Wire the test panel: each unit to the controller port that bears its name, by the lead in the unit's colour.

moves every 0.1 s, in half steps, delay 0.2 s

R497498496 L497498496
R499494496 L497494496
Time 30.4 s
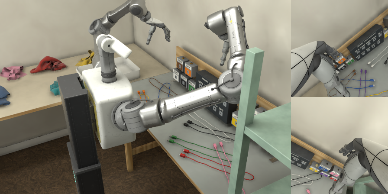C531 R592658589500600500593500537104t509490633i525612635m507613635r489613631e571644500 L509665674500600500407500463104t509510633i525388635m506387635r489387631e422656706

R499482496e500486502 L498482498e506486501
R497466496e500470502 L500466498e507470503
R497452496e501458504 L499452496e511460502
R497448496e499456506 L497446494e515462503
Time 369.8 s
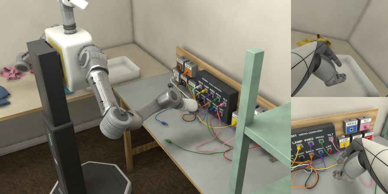C531 R547736601505578563600499493012t515530634i517571636m506547580r489543571e458681509 L408733779582550527531500405013t515470634i516429635m507453580r489457571e289712724

R472520466500462502500
R474524466500462502500
R474528468500462502500
R474528470500462500500
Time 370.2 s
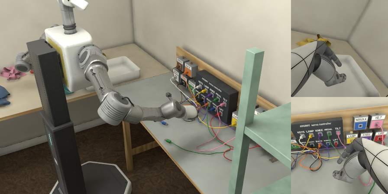C531 R540741594487577562598499521012t515530634i517571636m506547580r489543571e463661507 L408733779582550527531500405013t515470634i516429635m507453580r489457571e289712724

R474532470500462500500
R476534470500462502500
R478536469500462502500e545500523
R479540473500462502500e531528515
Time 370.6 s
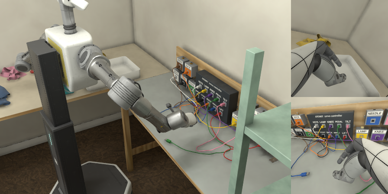C531 R534748587470577556588499548012t515530634i517571636m506547580r489543571e475651513 L408733779582550527531500405013t515470634i516429635m507453580r489457571e289712724

R478548478500464502500e526546512
R480548481500466502500e520554511 Le500500498
R486544490500474500500
R491534495500484500500
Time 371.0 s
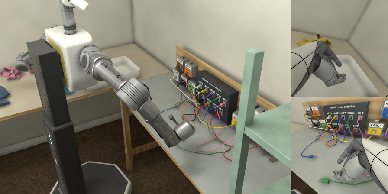C531 R530757581456577547572499569012t515530634i517571636m506547580r489543571e480659516 L408733779582550527531500405013t515470634i516429635m507453580r489457571e289712724

R496516499500492500500
hold
hold
hold
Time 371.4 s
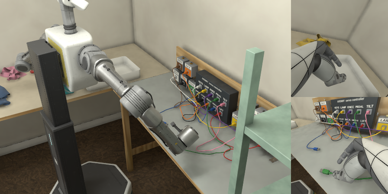C531 R529762580452576543567499575012t515530634i517571636m506547580r489543571e481665516 L408733779582550527531500405013t515470634i516429635m507453580r489457571e289712724

hold
R498496502
hold
R498496502
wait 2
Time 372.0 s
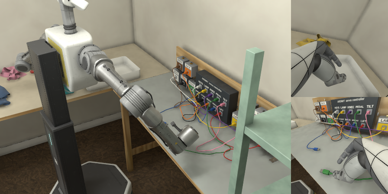C531 R529762580452576543567499574012t515530634i517571636m506547580r489543571e481665517 L408733779582550527531500405013t515470634i516429635m507453580r489457571e289712724

R486512511
R475524521
R470532526498500500500
R468536526
R472536523
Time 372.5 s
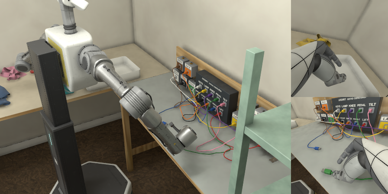C531 R526766583452576543567499574012t515530634i517571636m506547580r489543571e480668516 L408733779582550527531500405013t515470634i516429635m507453580r489457571e289712724

R479530518
R486522511
R491516506
hold
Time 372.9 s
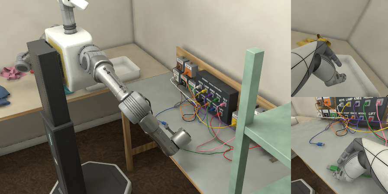C531 R520773587452577543567500574012t515530634i517571636m506547580r489543571e479674516 L408733779582550527531500405013t515470634i516429635m507453580r489457571e289712724

R498500502
hold
hold
Rt500501501i500497500
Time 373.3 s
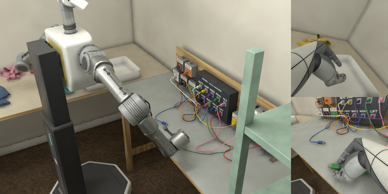C531 R520775588452577543567500574012t515530634i517571636m506547580r489543571e479675516 L408733779582550527531500405013t515470634i516429635m507453580r489457571e289712724

Rt500504501i500494500
Rt501505500i500494500
Rt501507500i500494500
Rt501507500i501494500
Ri501494500
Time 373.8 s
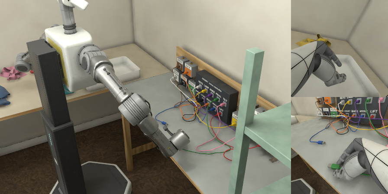C531 R520775588452577543567500575005t516535635i517564636m506547580r489543571e479675516 L408733779582550527531500405013t515470634i516429635m507453580r489457571e289712724

Rt501509497i502491497
Rt502523491i504477490m500500497r500501498
Rt505536482i507466480r500500497
Rt505538481i507464479m500500496r500500497
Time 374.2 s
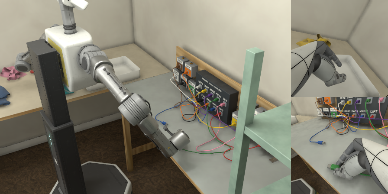C531 R520775588452577543567500575002t516537635i518561636m506547579r489544570e479675516 L408733779582550527531500405013t515470634i516429635m507453580r489457571e289712724

R500496500t505536483i507466482m500500497r500500497
R506480499t503528488i505473487m500500497r500500497
R514460502500502500500t502520493i503480492m500500497r500500497
R517440517500512500500t502519494i503481493m500500497r500501497
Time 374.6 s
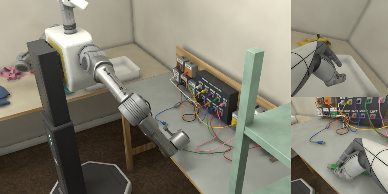C531 R521773588452577543567500574000t516538634i517561636m507547575r489544566e479674516 L408733779582550527531500405013t515470634i516429635m507453580r489457571e289712724

R518428535500522500500t502519494m500500497r500501497
R512428555500530500500t502521492i504479491m500500497r500501497
R506436568500536500500t503526490i505475489m500500497
R501446575500538498500t503529488i505472487m500500497r500501498
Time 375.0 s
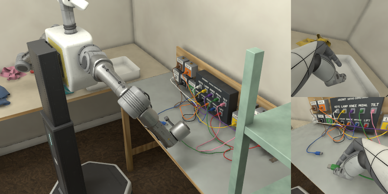C531 R525760595459577549577500564002t516537635i517561636m507548571r489545562e478663515 L408733779582550527531500405013t515470634i516429635m507453580r489457571e289712724

R497454578500538498500t504533485i506469484m500501497
R495462578500538498500t504536483i507466481r500501499
R494466580500540500500t505539480i507463478
R494472580500540500500t505539481e469608508
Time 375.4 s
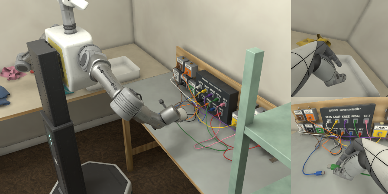C531 R525750612474577558591501541001t516538634i518561636m507549568r489546560e470669511 L408733779582550527531500405013t515470634i516429635m507453580r489457571e289712724

R494476580500538498500t505538481e480620524
R494480580500538498500t505538481e491626540
R492484579500538498500t505539481e502630557
R491488577500538498500t505539481e509632576
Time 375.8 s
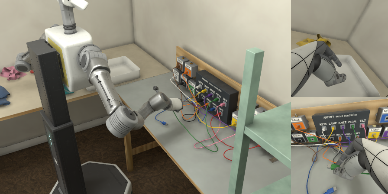C531 R525745629491577563599501513001t516538634i518561636m507549568r489546560e466693515 L408733779582550527531500405013t515470634i516429635m507453580r489457571e289712724

R493490574500538500500t505539481
R495492574498538500500t505539480
R494496572498536500500t505539480
R494500570498536500500t505539481
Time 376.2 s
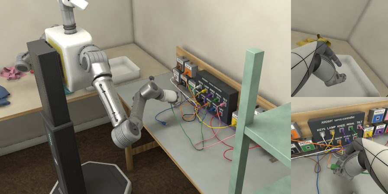C531 R524742645510577563599500484001t516538634i518561636m507549568r489546560e468721535 L408733779582550527531500405013t515470634i516429635m507453580r489457571e289712724

R496504570498538500500t505538481e514582638
R498506567498538500500t505538481e513568640
R499506565498538500500t505538481e508554637
R503508562498538500500t505538481e503542633
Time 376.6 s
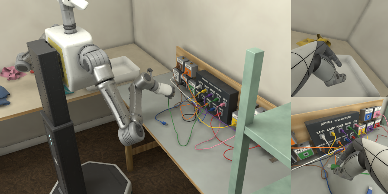C531 R524743660526578557591500458001t516538634i518561636m507549568r489546560e471739564 L408733779582550527531500405013t515470634i516429635m507453580r489457571e289712724

R506510560498538500500t505538481e498532628
R508512557498538500500t504532486i506469484r500501500e476530630
R510512557500536500500t503524491i504476490m500500499r500501499e455528634
R514514554500536500500t503521493i504480492e456516628
